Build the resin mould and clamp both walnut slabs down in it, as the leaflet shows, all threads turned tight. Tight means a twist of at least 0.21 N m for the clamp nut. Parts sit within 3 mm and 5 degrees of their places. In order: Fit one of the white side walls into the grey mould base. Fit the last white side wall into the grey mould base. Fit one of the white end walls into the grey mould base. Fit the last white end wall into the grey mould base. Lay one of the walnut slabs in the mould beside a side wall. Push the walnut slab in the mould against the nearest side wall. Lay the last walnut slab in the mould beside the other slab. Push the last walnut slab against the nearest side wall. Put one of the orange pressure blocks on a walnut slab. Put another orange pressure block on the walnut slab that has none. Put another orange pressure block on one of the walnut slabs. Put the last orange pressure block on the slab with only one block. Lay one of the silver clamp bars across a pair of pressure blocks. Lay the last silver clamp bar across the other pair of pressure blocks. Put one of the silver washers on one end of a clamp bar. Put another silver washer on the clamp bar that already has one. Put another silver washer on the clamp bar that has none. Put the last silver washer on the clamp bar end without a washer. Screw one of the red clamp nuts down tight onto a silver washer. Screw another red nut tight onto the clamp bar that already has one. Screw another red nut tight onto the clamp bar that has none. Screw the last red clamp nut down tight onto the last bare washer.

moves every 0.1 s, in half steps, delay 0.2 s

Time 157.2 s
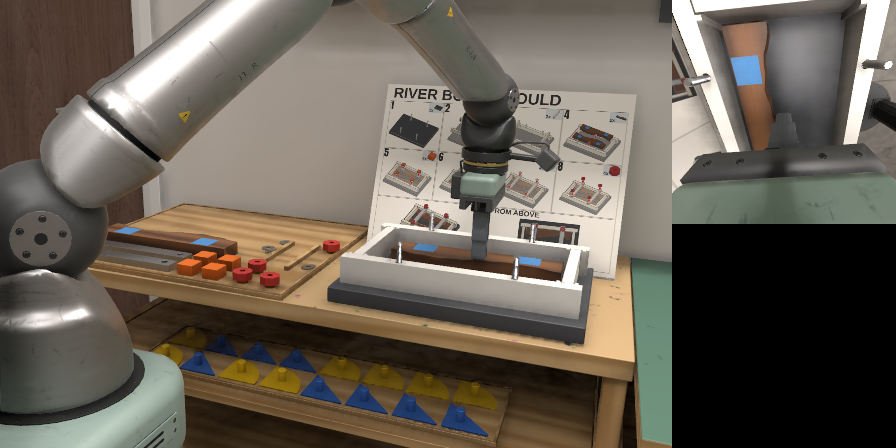C516 R554580494500600501463501407000e498481434

R502512510
R503500515
R503500515
R503500513
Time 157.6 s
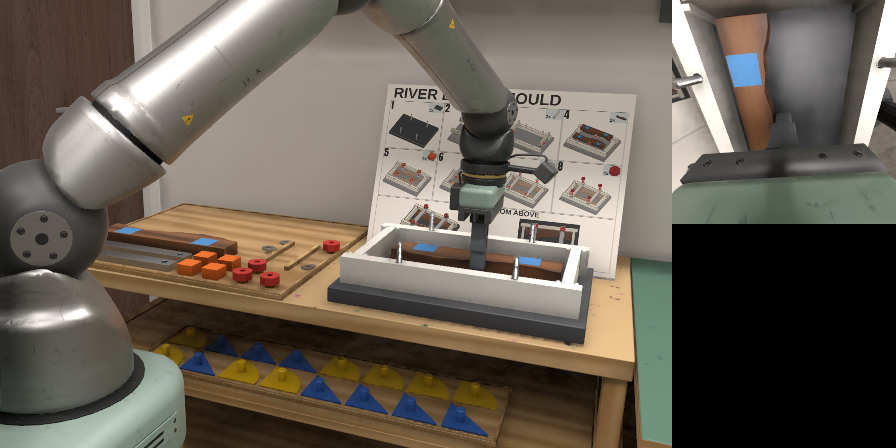C516 R554584495500600500463500407000e499483436

R500500509
hold
R499500497
R498500495
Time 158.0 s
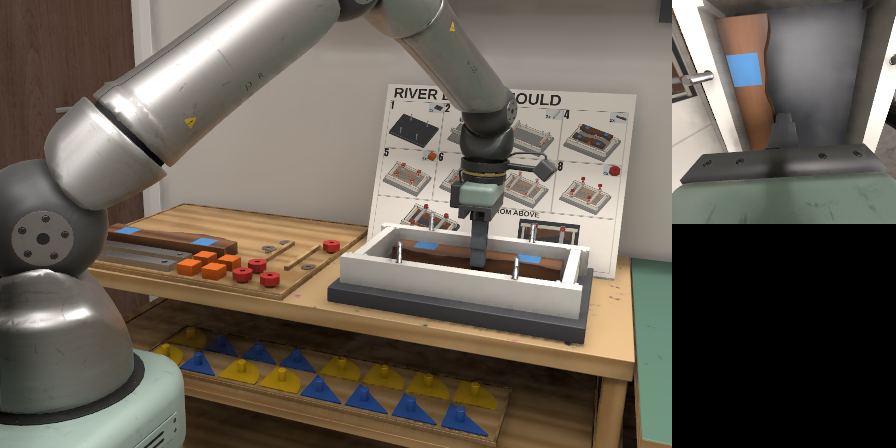C516 R554584498500600500462500407000e500484437

hold
hold
hold
R498480499
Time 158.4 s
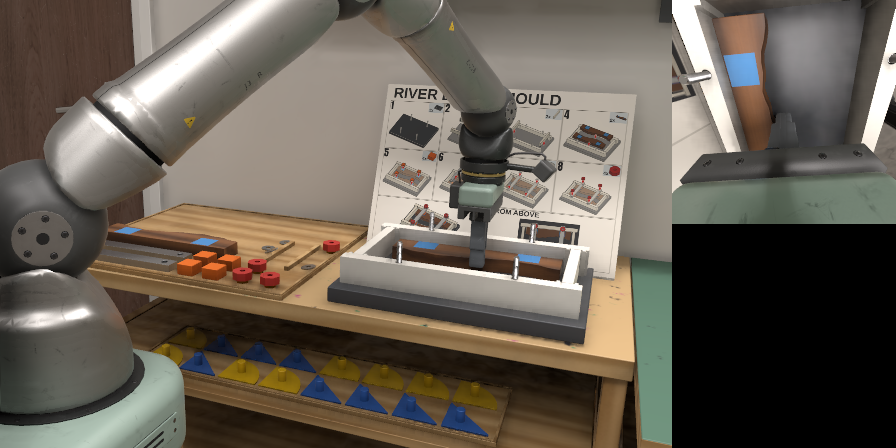C516 R554584497500600500463500407000e500484437

R493460501
R468446511
R440444521499500502540e463460493
R411462529499500502540e458460499
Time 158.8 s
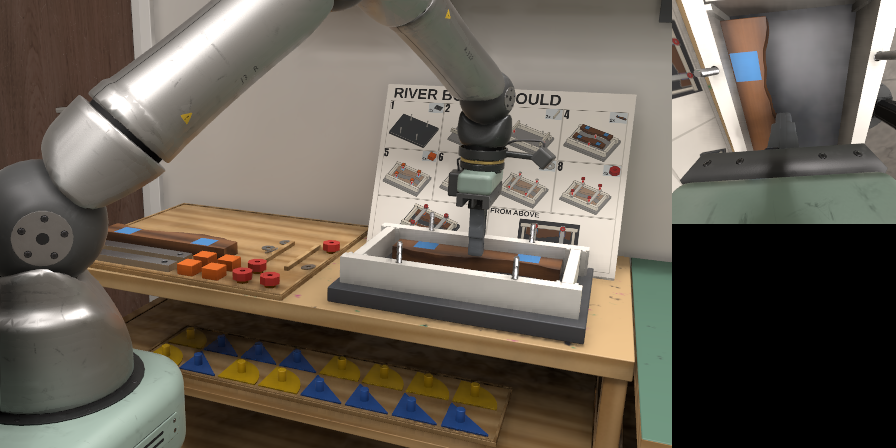C516 R551576498500600501462501407000e496480436

R395488534500500500540
R387502537500500500522
R384504538
R386506539
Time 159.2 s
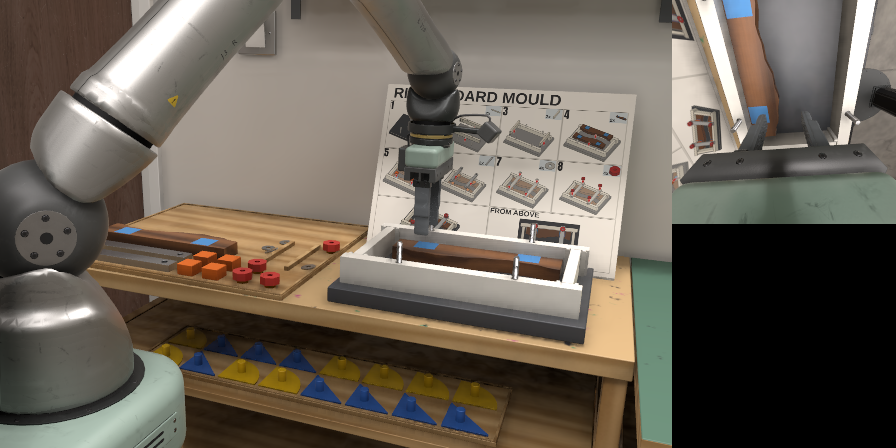C516 R528572505500600500462500407061e486471437

R387506537
R387506537
R387508537
R387508537
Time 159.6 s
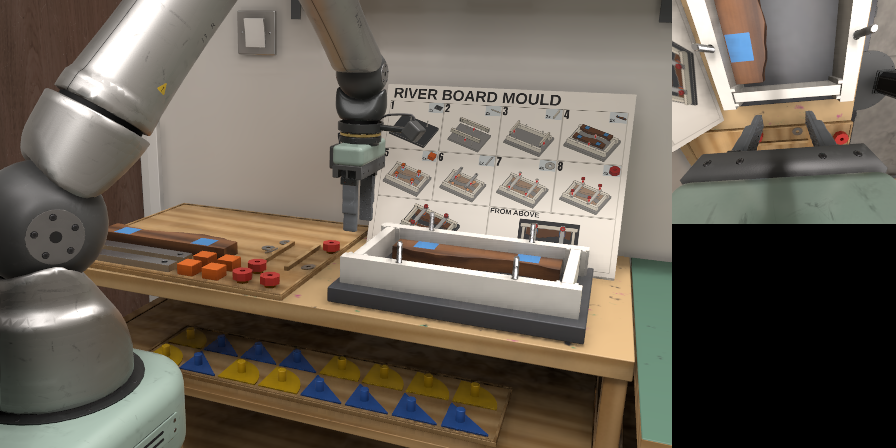C516 R506573512500600500462500407061e478467440

R385506536
R384506538
R386506539
R387506537
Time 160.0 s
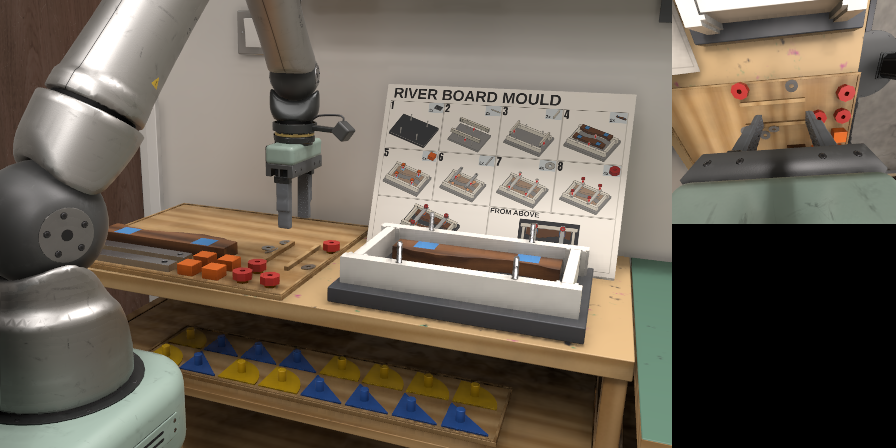C516 R477575522500600500462500407061e466465448

R387506537
R386506539
R389508538
R396514532
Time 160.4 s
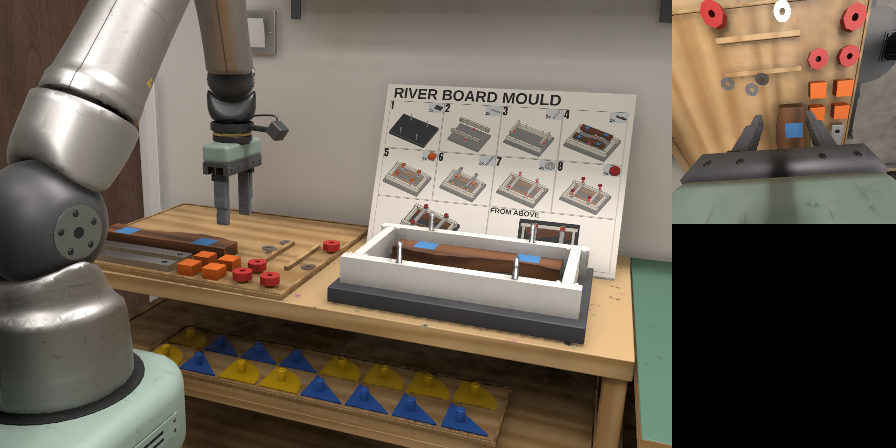C516 R452576531500600500462500407061e457467455

R411520529500500500500
R444528517
R478528507
R495518502
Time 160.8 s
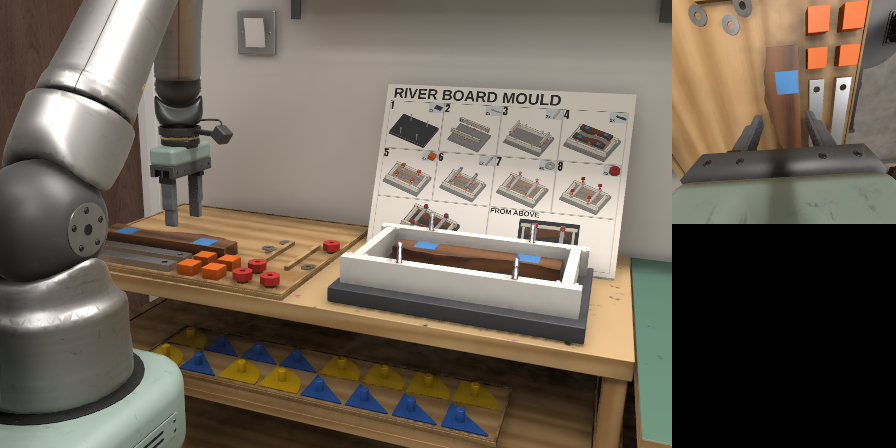C516 R433580537500600500462500407061e450471464

hold
hold
hold
R500508500
R500518500
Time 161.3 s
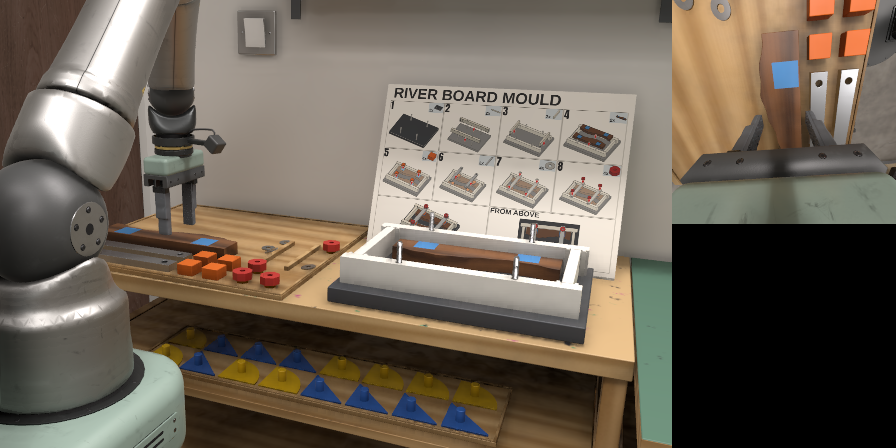C516 R432583537500600500462500407061e450472465

R500524500
R500524500
R500516500
R500508500
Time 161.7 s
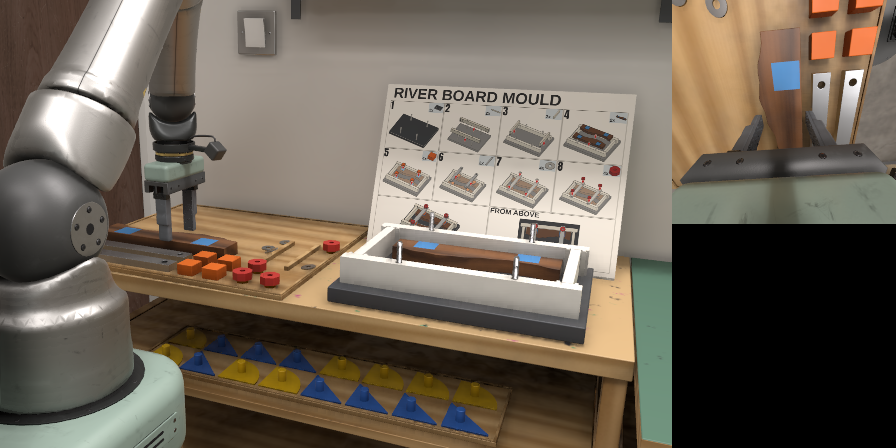C516 R432587537500600500462500407061e450474467

R500504500
hold
hold
R500500500500500500460
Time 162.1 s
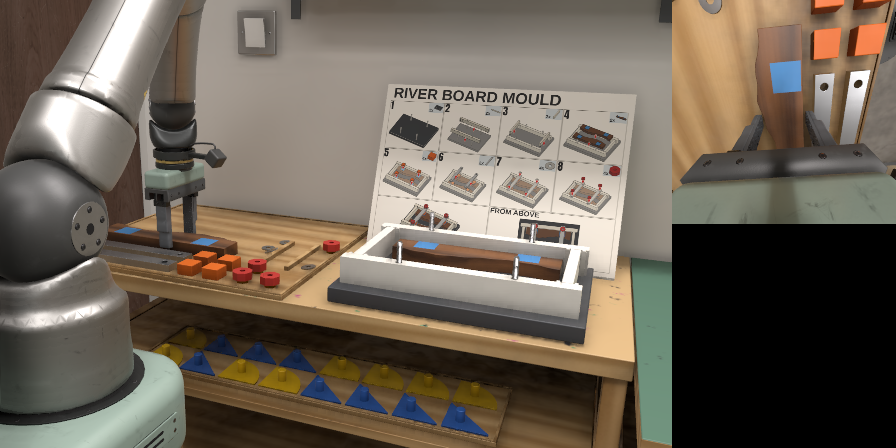C516 R432589537500600500462500407061e450474468

R500500500500500500460
R500500500500500500490
R500500500500500500490
R500500500500500500490
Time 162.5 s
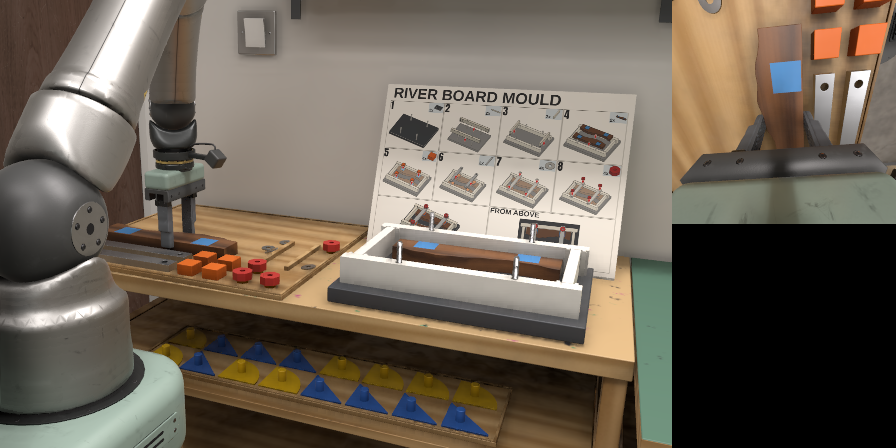C516 R432589537500600500462500407053e450474468

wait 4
R504482497
R514462494
R541450481
R569446470
R591450459
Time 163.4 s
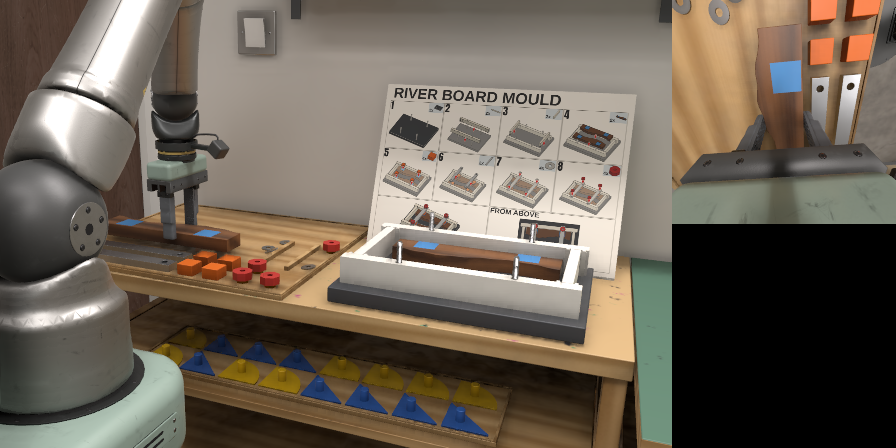C516 R436582535500600500462500407053e451470463

R600458454
R605462452
R605464452
R605466452
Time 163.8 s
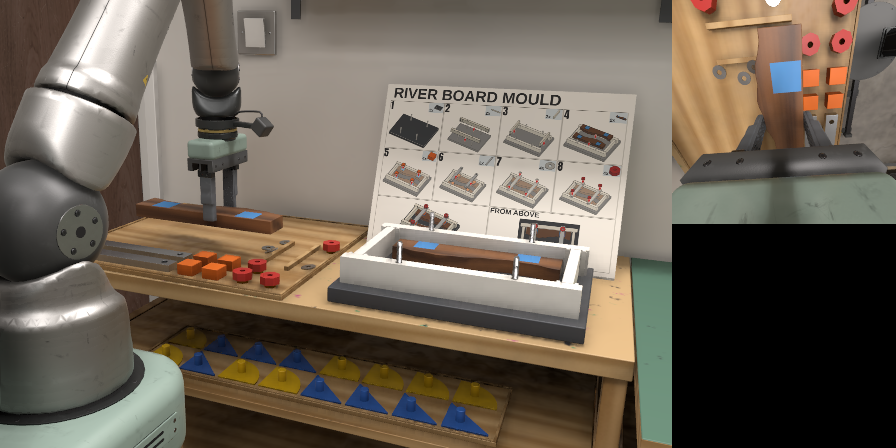C516 R458572525500600500462500407053e458463449

R608468451
R609472450
R608474451
R608478451e532498464
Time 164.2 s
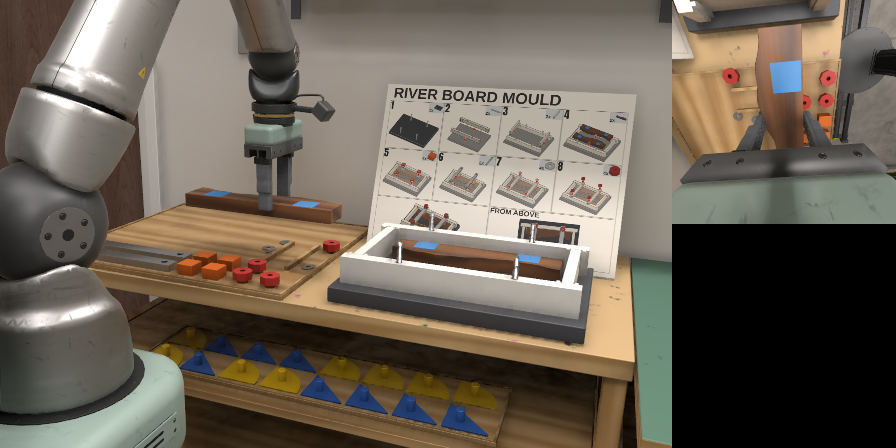C516 R482565514500600500462500407053e463460438

R610482451
R610486451
R608490451
R610494451
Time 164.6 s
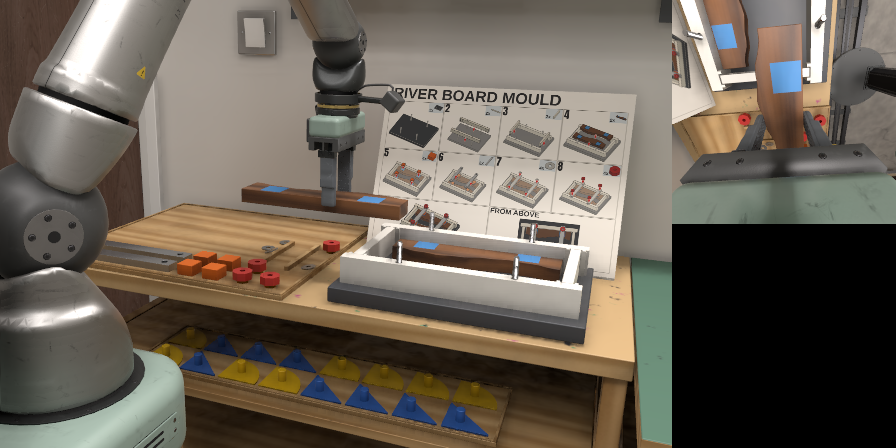C516 R506561503500600500462500407053e470460431

R611498449
R611500449
R608500451
R600506454
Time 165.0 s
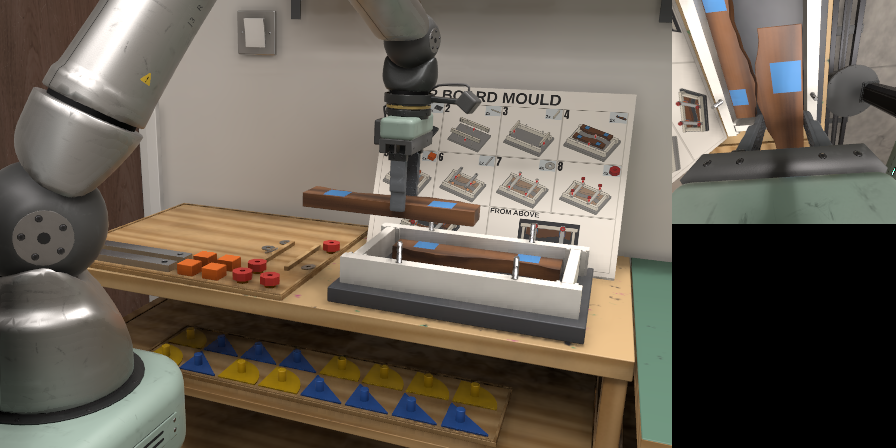C516 R531560491500600500462500407053e480464428

R587514461
R555522476
R522526491
R505516498
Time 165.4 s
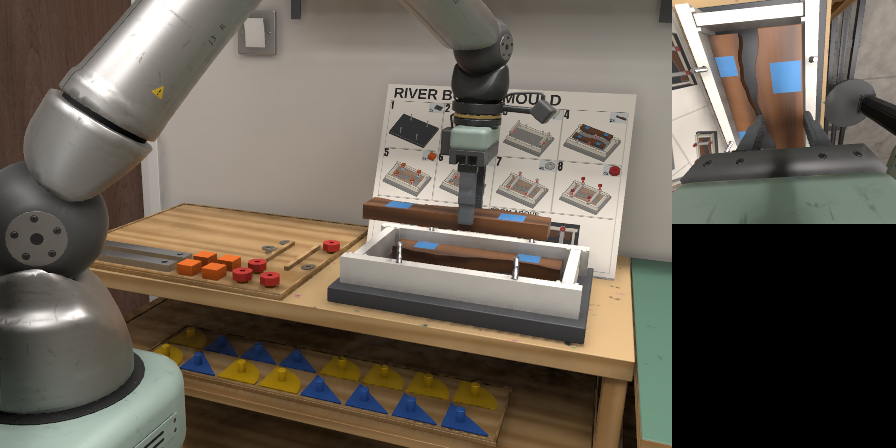C516 R550563483499600500462500407053e489469426

hold
R498500499
hold
R500502500
R500512500
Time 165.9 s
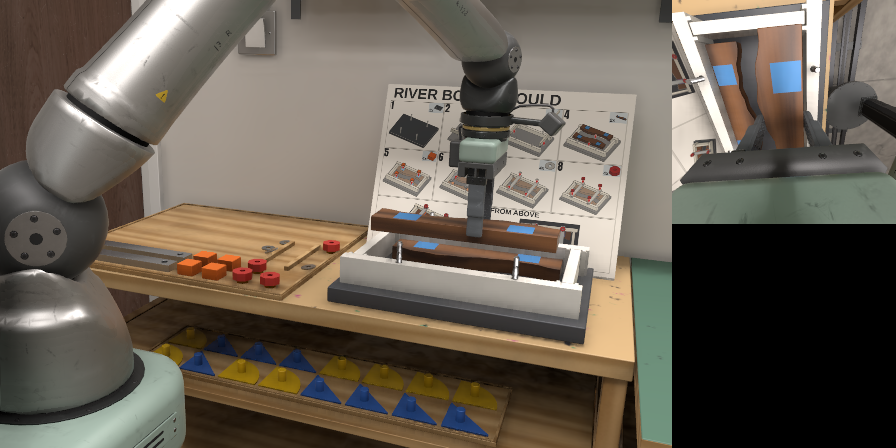C516 R550566483500600500462500407053e490470426

R500524500
R500538500
R498548499
R498552499
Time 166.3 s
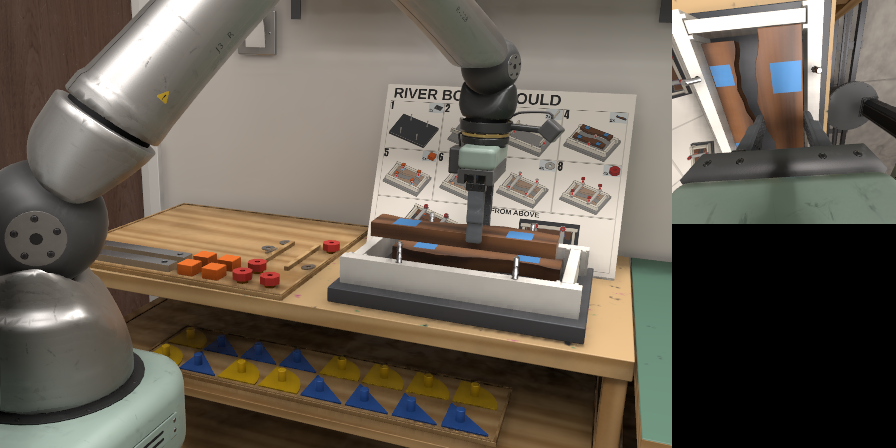C516 R550570483500600500462500407053e492472427

R500550500
R500540500
R500526500
R500512500
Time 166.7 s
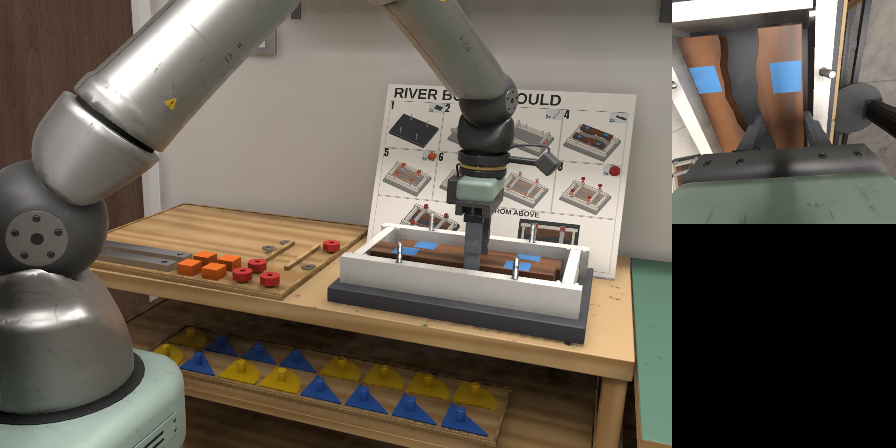C516 R550581482500600500462500407053e495476429

R500506500
R500502500
hold
hold
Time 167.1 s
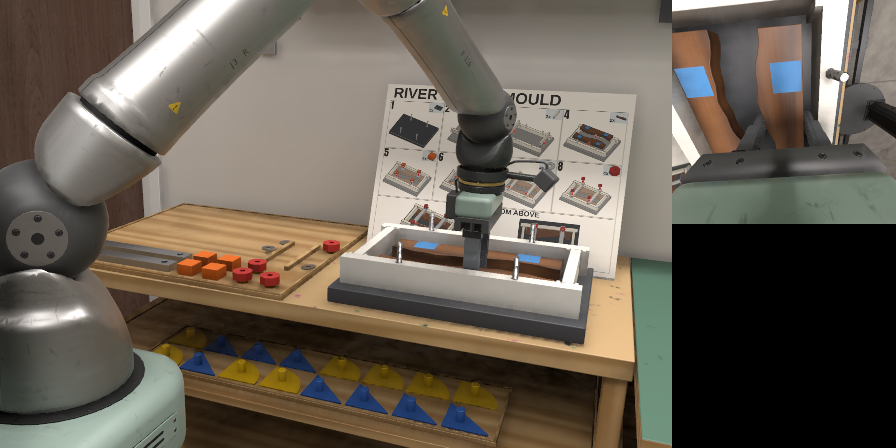C516 R550584483500600500462500407053e496476429

R500502500500500500510
R500502500500500500504
hold
hold
R500488500
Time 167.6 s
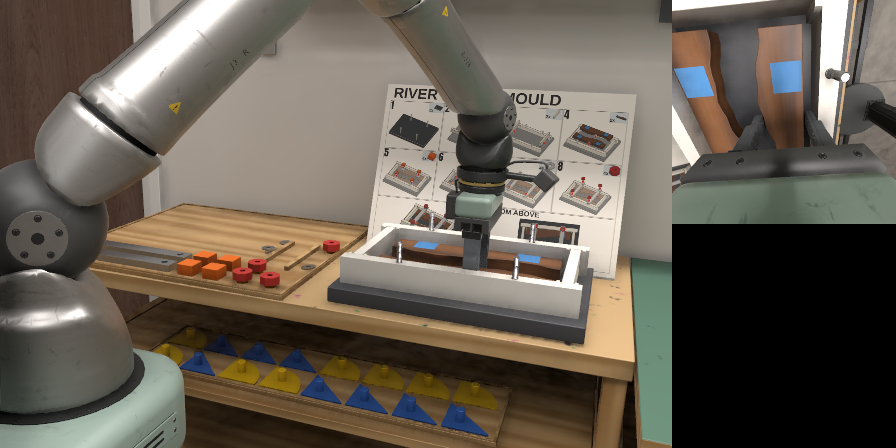C516 R550584483500600500462500407057e496477429

R500466500
R494464512
R486486536
R481502551500500500460
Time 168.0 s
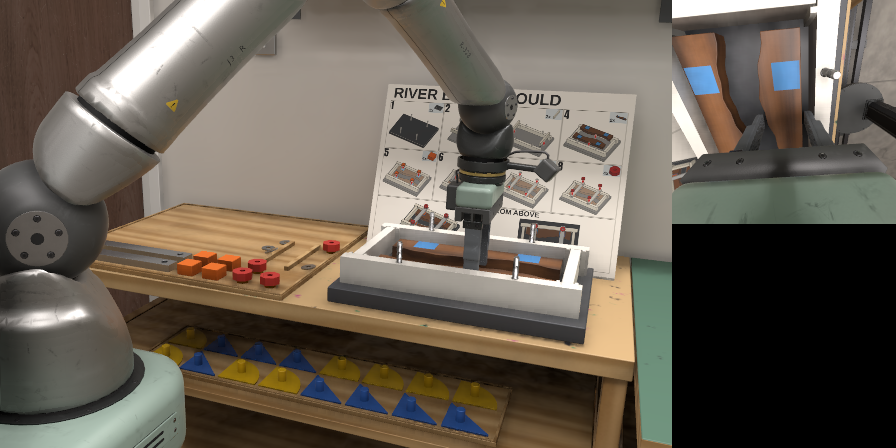C516 R550579484500600500462500407057e494475429

R482504549500500500460
R487500534500500500461
hold
R499500502
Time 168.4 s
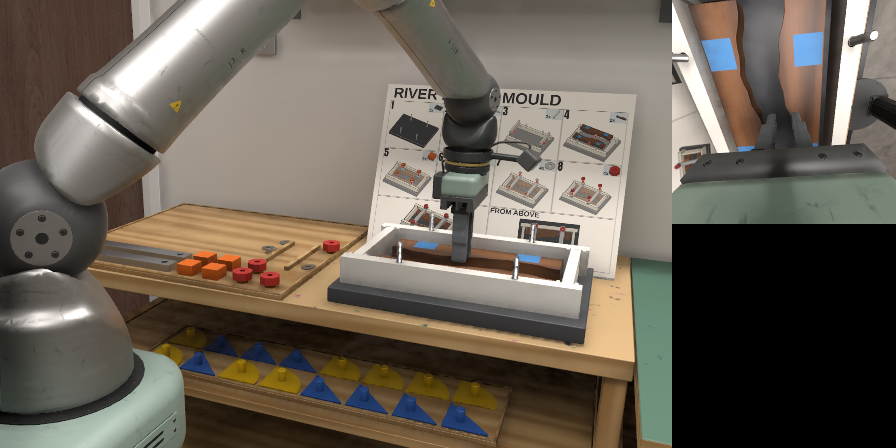C516 R546579493500600500462500407016e494476434

R500500500500500500486
hold
R500504500
R500518500
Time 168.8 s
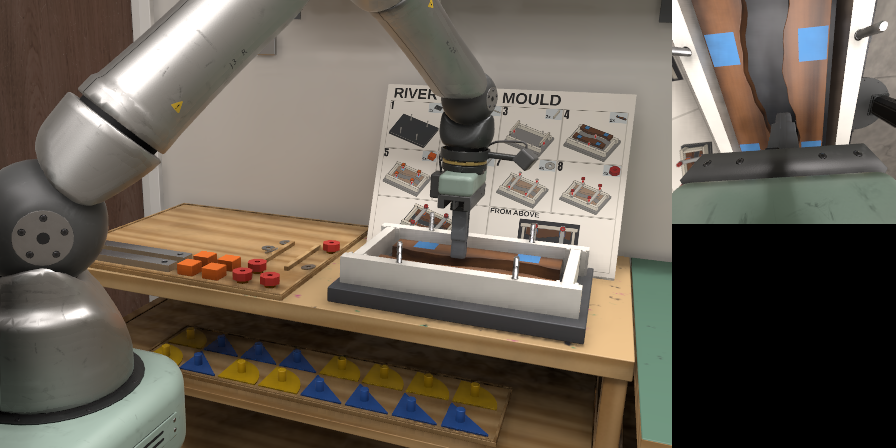C516 R546579494500600500462500407000e494477435

R499528497
R499520493
R498506486
R497500483
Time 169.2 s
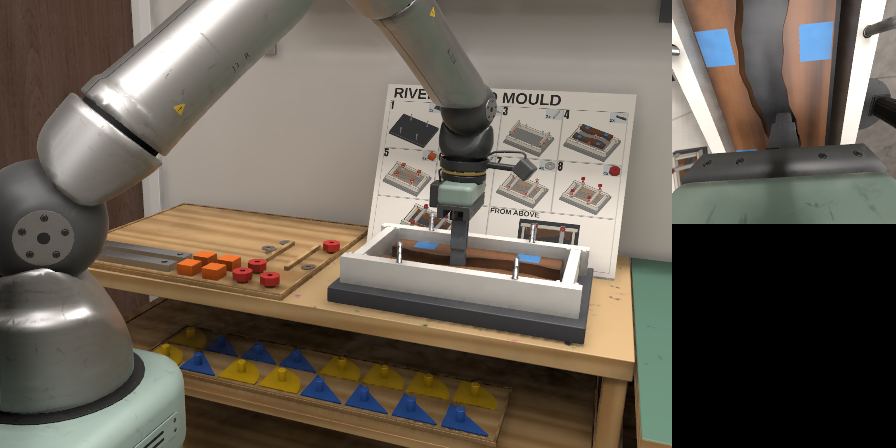C516 R546583493500600500462500407000e495478435

R497500485
R499500488
R499500493
R500500500
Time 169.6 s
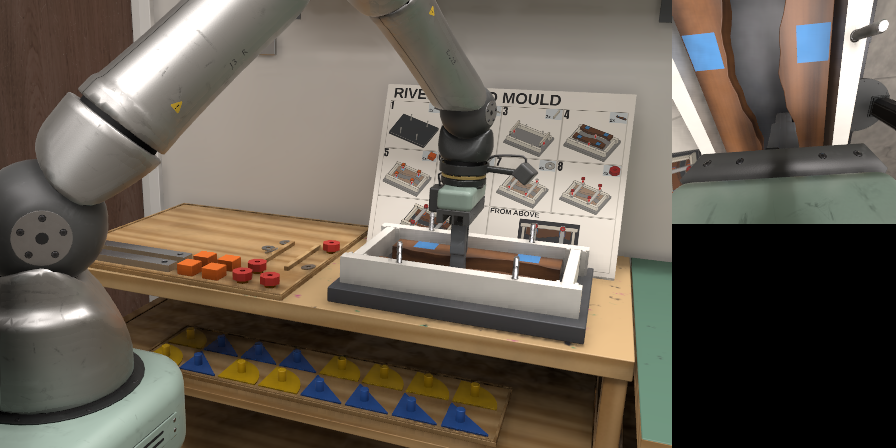C516 R545584490500600500462500407000e494476433

R502500505
hold
hold
hold
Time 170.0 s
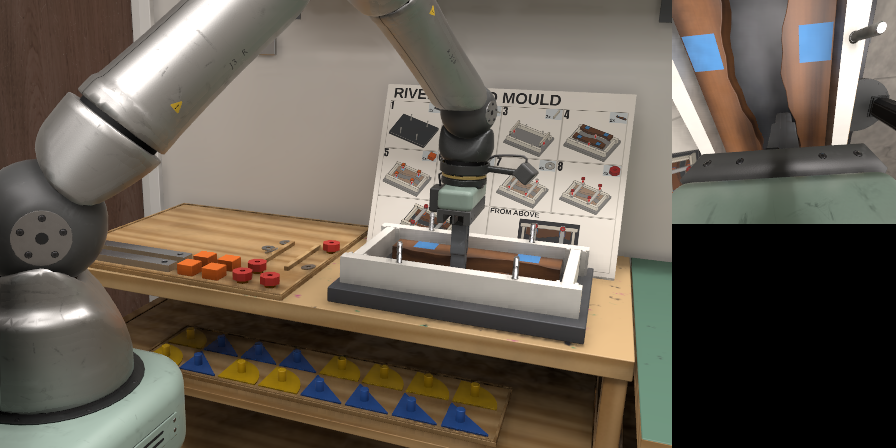C516 R546584490500600500462500407000e494477433

R499480502
R492460503
R464446509
R434446516500500500534
R405466524
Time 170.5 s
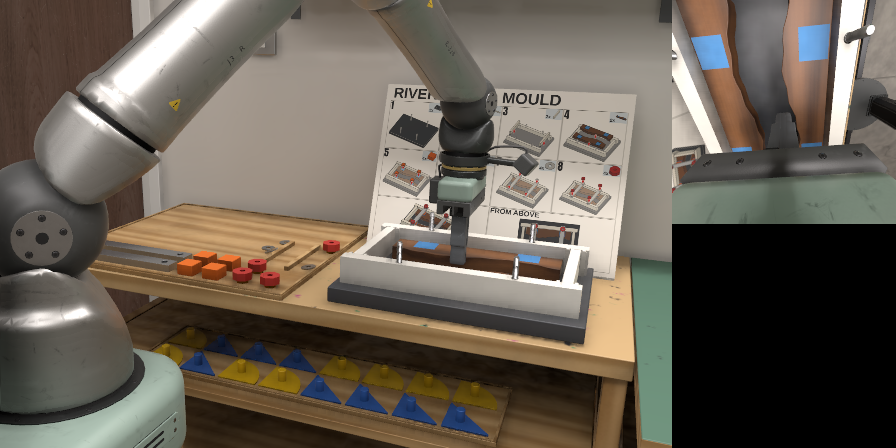C516 R544578491500600500462500407000e490472432

R387492528
R382506530
R382510530
R382512530
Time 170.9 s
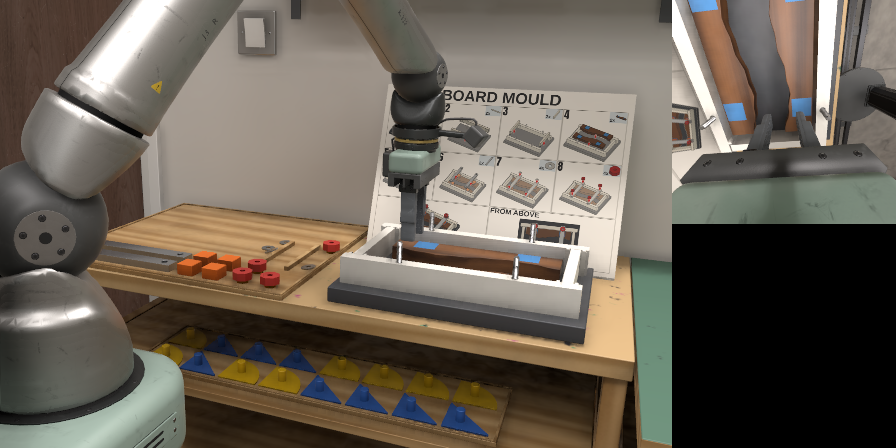C516 R522572496500600500462500407034e478464433

R380510529
R380510529
R382512530
R383512528
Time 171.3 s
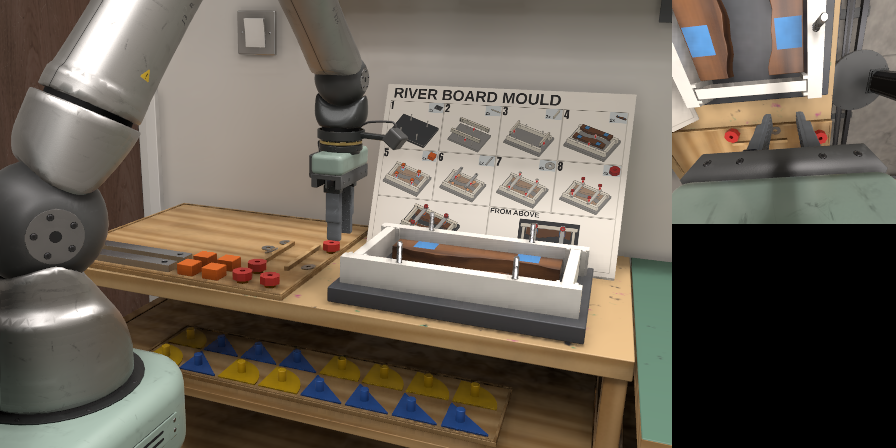C516 R495574503500600500462500407034e467460437

R383512528
R393516526
R408522523
R441530515
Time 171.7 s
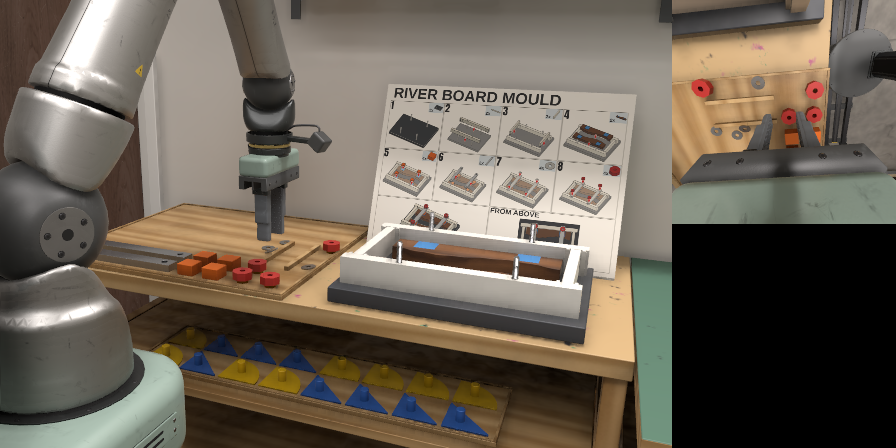C516 R469577509500600500462500407034e459460442

R474532507
R495518502
hold
R500500500
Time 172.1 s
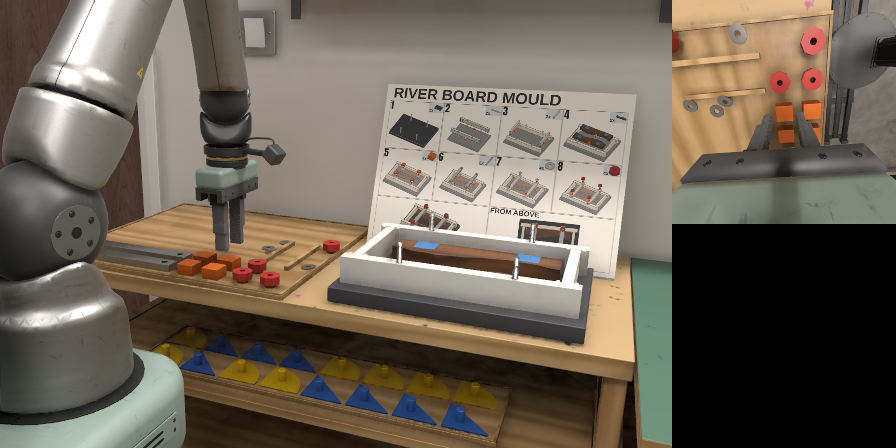C516 R458584512500600500462500407034e457462447

hold
R500502500
R500508500
R500518500
R500524500
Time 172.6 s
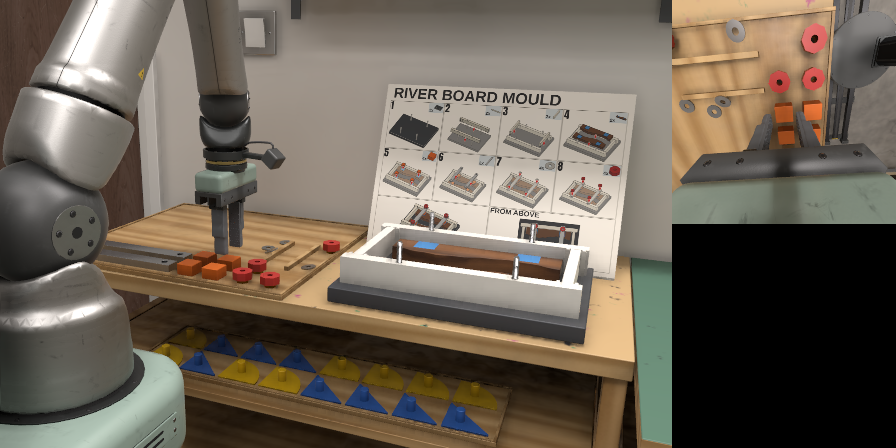C516 R458584512500600500462500407034e458462448

R500526500
R500520500
R500510500
hold
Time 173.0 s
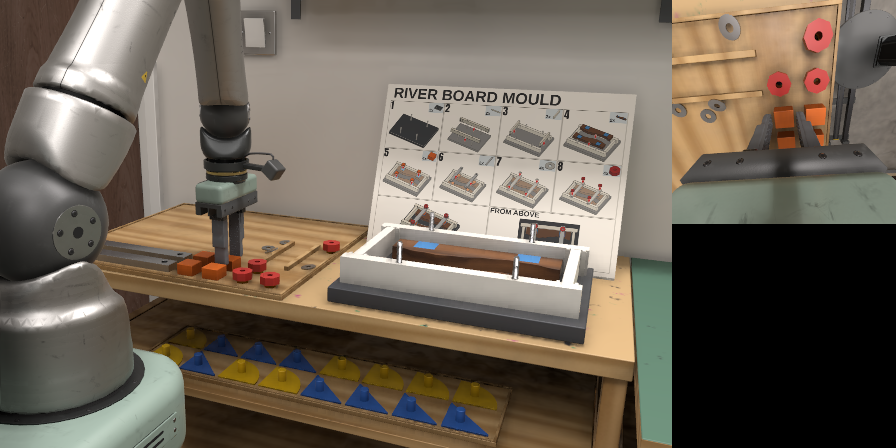C516 R458589512500600500462500407034e459464451

hold
R500500500500500500466
hold
hold
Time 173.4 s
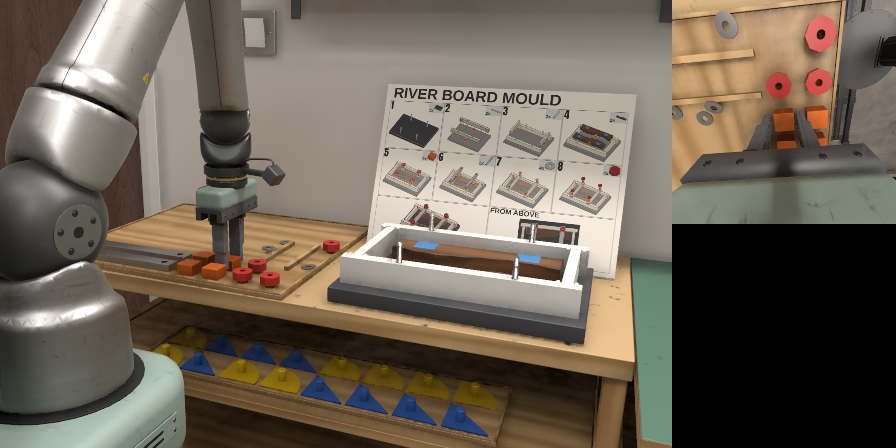C516 R458590512500600500462500407033e459464451

hold
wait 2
R504482500500502500500
R514462498500506500500
R544450493500518500500
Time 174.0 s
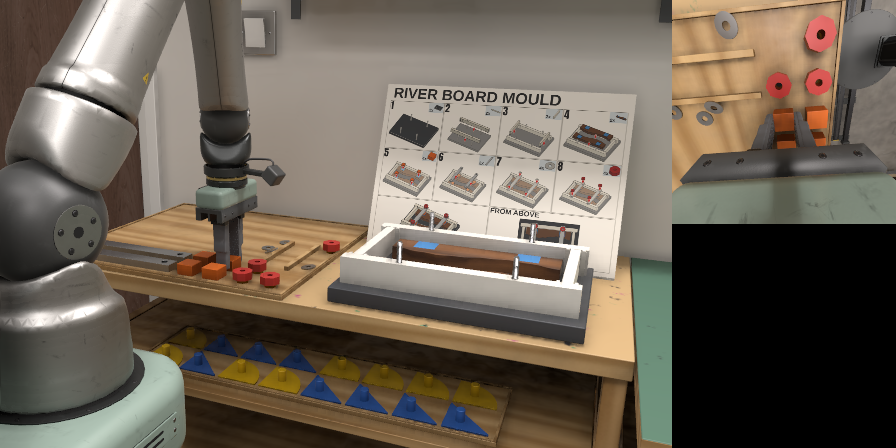C516 R458588512500600500462500408027e459464450

R576448492500530500500
R598450492499536502500
R608454490500542500500
R614460488500544500500
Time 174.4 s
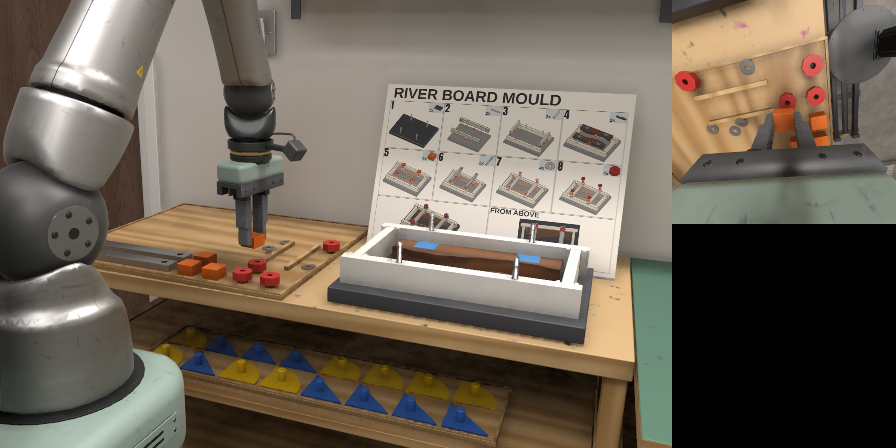C516 R473577510500600500444500417027e460460442

R615462489500544500500
R618466488500546500500
R616470487498546499500e537514494
R618474488498544499500
